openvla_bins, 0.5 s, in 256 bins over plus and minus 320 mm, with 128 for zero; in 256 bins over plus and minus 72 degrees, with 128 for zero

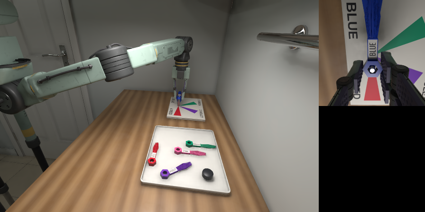R 103 -58 814, -2 90 44, 99 9 -14, 25. Base. Camera 388, 1 -89 -45

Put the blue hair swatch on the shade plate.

128 140 134 128 128 128 40 128 128 128
